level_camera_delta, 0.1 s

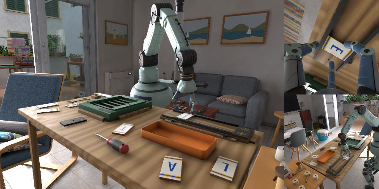R 234 254 891, 11 98 13, -64 17 -75, 75, tips 0 -45 146, 39 23 146, -40 23 147. Base. Camera 319, 1 21 98, 100 -3 0

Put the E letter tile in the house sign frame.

R499502502498500497494t500505497i496498497m504497497 B500500500
